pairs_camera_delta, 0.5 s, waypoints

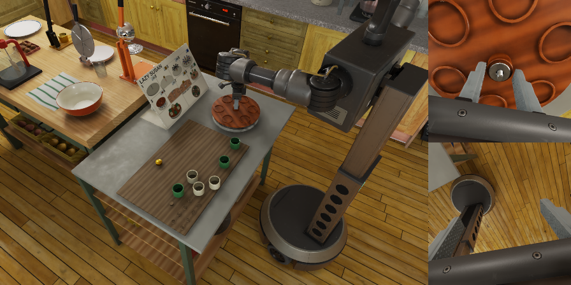R 634 -650 1436, 0 67 75, 68 -54 49, 110. L 119 -206 1592, 0 66 75, 8 -75 66, 39. Base. Camera 1138, 0 -67 -75

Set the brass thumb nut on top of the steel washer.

R: position x=+0 y=+0 z=+0 | L: position x=-3 y=-13 z=-19 rotation rx=+0.0 ry=-0.2 rz=+0.2 grip=+5 | base forward=+0 left=+0 turn_left=+0.0
